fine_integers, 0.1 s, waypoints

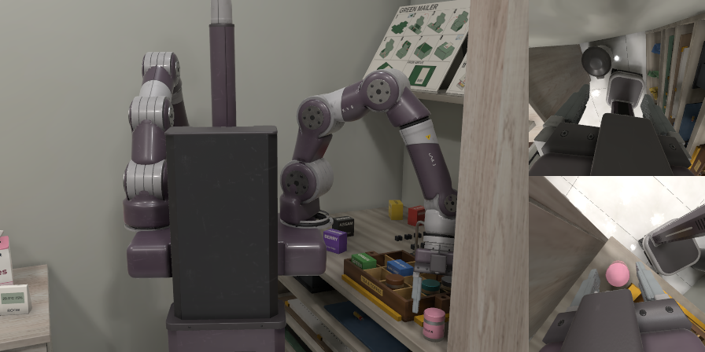R -180 -437 65, -32 13 -94, 35 94 1, 67. L 429 162 133, 0 0 -100, 0 -100 0, 94. Base. Camera -1270 -67 605, 97 -2 -22, -2 -100 -1
-17990,-43742,6454,-4940,-27524,-1008,6656,42947,16209,13299,-31409,1,14,9400,0,0,0

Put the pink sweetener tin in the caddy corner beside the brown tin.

-17990,-43732,5888,-4911,-27517,-1078,6656,43017,16208,13291,-31416,0,13,9400,-6,5,3
